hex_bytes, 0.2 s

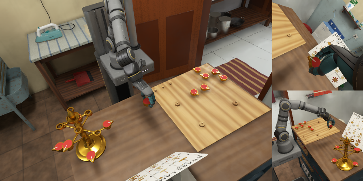R -20 610 528, 0 100 0, 59 0 -80, 35, tips 12 14 105, 18 61 105, 3 62 105. Base. Camera 830, -9 71 70, 99 12 0

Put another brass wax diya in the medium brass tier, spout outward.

5C47157C780080177EBF1800800800800800800800800800800800800
